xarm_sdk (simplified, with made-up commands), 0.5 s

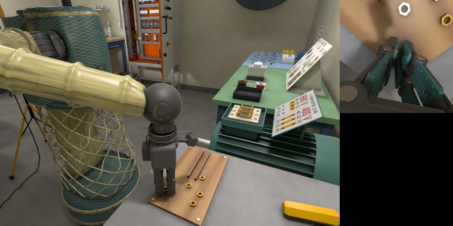R 792 -418 27, 0 0 -100, 48 -88 0, 8. Base. Camera 978 -737 420, -41 79 -44, 89 45 -3
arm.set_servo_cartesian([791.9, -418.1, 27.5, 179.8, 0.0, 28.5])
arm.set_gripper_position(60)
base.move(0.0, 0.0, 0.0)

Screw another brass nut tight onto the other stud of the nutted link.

arm.set_servo_cartesian([805.9, -379.7, 63.0, 179.8, 0.2, 43.2])
arm.set_gripper_position(3)
